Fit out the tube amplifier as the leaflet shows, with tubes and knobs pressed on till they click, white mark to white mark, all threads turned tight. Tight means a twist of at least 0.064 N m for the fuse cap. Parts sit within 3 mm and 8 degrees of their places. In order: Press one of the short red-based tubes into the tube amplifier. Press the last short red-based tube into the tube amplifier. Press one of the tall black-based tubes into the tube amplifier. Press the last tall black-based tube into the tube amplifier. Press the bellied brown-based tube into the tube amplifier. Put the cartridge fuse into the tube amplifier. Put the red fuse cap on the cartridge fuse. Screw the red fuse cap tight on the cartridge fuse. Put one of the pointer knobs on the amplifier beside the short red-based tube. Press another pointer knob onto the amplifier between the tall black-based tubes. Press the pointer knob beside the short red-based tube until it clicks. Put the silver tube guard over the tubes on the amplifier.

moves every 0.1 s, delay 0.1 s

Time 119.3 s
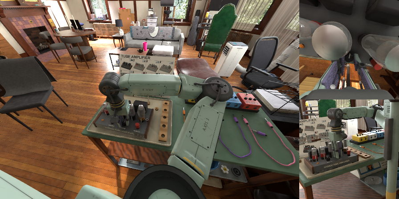C544 R467613324501600501600499498022e557558318

R501499502502500499500
R500499500
R500500499
R500502499
R500503499
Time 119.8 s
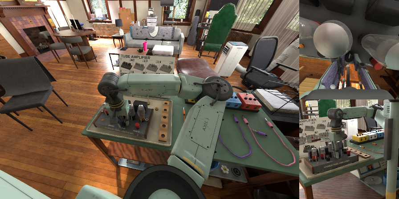C544 R467613324501600503600499498022e556558318

hold
hold
R500503500
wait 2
R500502500
R501502500
hold
R502502501
R503502500
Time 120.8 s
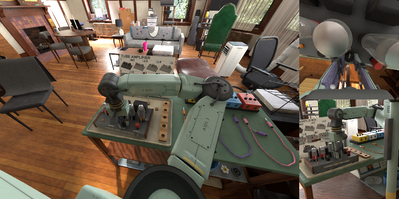C544 R467613324501600503600499498022e556558318

hold
R504503500
R506502500
R506503499
R505503499
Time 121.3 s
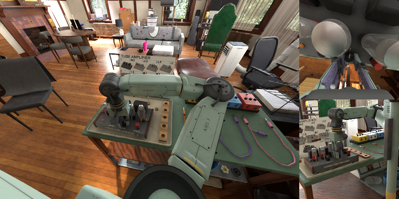C544 R467613324500600503600500498022e558558317

R503503499
R501503499
R499503499
R498503499
R497503500
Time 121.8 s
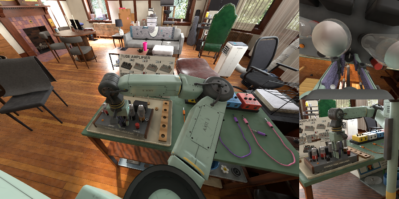C544 R467613324501600503600499498022e556558318

R497502500
hold
R498502500
R499502500
hold
R499502499
R498502498
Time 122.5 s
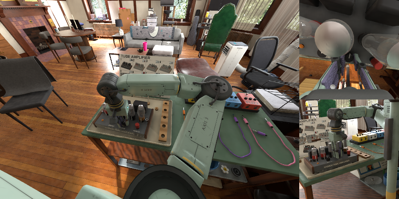C544 R467613324502600503600498498022e556557318

R499502497
hold
R498503496
R498503494
R498502494
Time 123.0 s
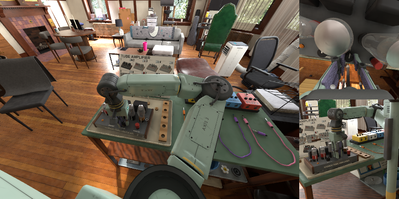C544 R467613324502600504600498498022e556557318

R499501494
R500500496
R500499498
R501499500498499500500
R500500501
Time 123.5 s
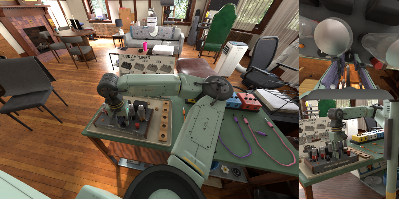C544 R467613324502600504600499498022e556557318

R500502500
R500503500
R500503500
hold
hold
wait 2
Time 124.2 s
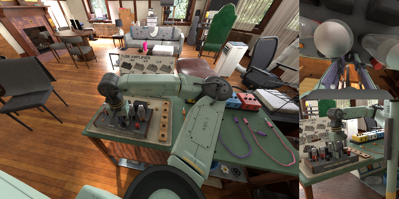C544 R467613324501600503600499499022e556558318

R501502500
R500502500
R499502500
R498502499
R498503499
R497502499
hold
R496502499
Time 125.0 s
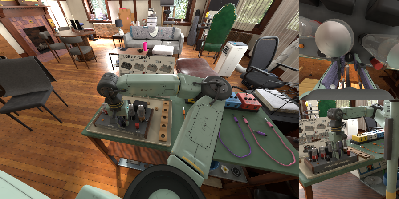C544 R466613324502600503600498498022e555557318

R495502499
hold
R497502500
R499502500
R500502500
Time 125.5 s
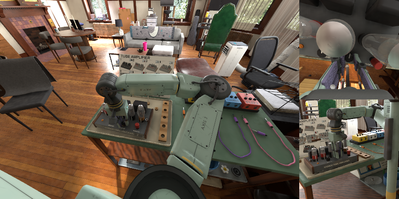C544 R466613324503600503600497498022e555557319

R502502500
R502502500
R503502501
hold
hold
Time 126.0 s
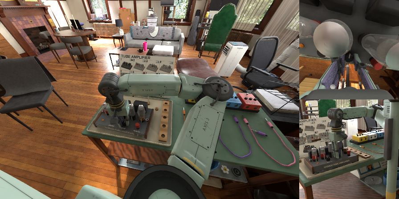C544 R467613324501600503600499499022e557558318

R501502500
R501503501
R501503502
hold
R501502503
R500502503
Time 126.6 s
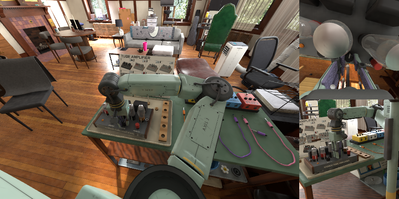C544 R467613324501600502600499499022e556558318

R500502504
R500502506
R501502506
hold
R501501505
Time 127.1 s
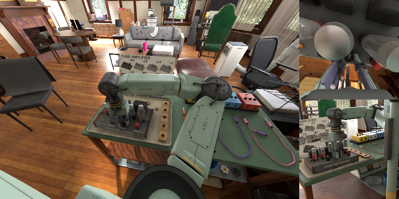C544 R467613324501600501600499499022e556558318

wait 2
R500504505501501501500
R500508505501502502500
R500511505
R500514505
hold
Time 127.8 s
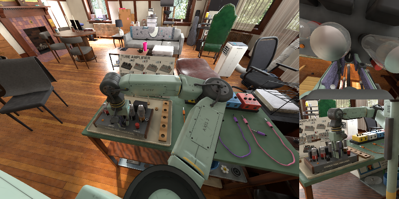C544 R467614325500600501600500498022e557559318

R500512505501501500500
R500504505
R500497505
R500496505
hold
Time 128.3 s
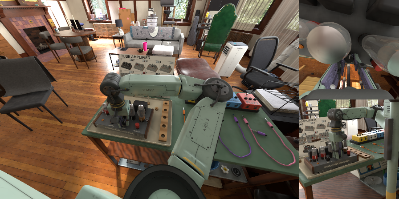C544 R467614324500600500600500498022e557559318

hold
R500498505
R500499505
hold
hold
R500499504
R500500503
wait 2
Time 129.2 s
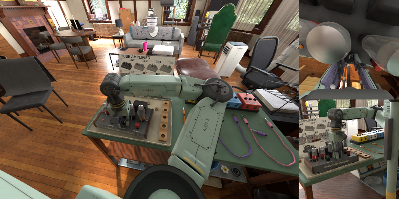C544 R467614324500600501600500497022e557559318

R500500500500500500500
hold
hold
hold
R500500501499500500510
R500500501499500500509
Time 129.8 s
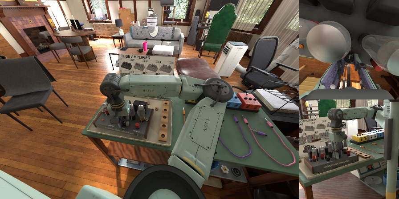C544 R467614324499600501600501498022e557559318

hold
hold
R500498500501501500500
R500491501
R498481502501501500500
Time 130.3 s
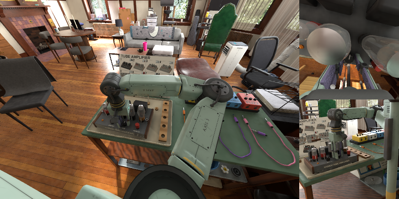C544 R467614324499600501600501497031e557559317

R493470503
R485468504
R477477506500501500500
R471490508500502499503
R471500508500502499500
